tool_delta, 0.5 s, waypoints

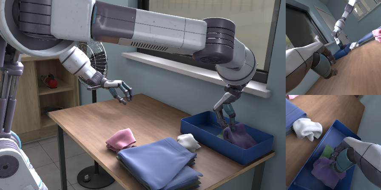R 410 525 1153, 28 91 -30, -52 41 75, 4, tips 21 40 154, 33 63 154, 7 64 155. L -86 532 1523, 60 74 -29, -65 67 36, 20, tips 22 -37 153, 30 -78 155, 6 -78 154. Base. Camera 619, 1 31 95, 100 -2 0

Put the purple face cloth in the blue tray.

R501529510510501499496t503531488i496485493m500490495 L500500500500500500501t500500500i500500500m500500500 B500500500
